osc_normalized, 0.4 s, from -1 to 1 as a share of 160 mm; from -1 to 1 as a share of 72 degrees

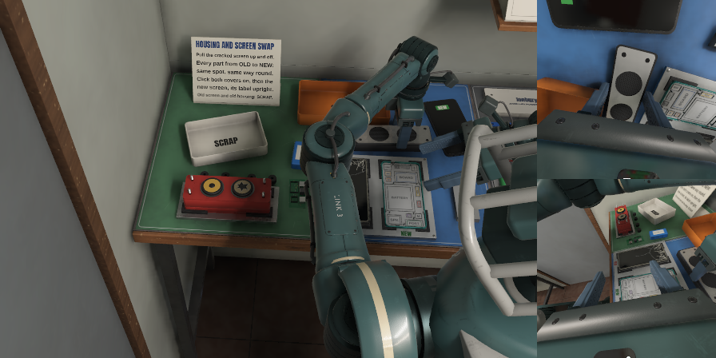R 365 4 148, 20 84 -51, 97 -24 0, 78. L 560 -22 32, 1 0 -100, -98 19 -1, 60. Base. Camera -308 417 1010, 62 -11 -77, -17 -98 0

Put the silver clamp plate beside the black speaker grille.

[0.000, 0.000, 0.000, 0.000, 0.000, 0.000, -0.43, 0.002, 0.001, 0.054, 0.000, 0.000, 0.000, -0.09, 0.000, 0.000, 0.000]
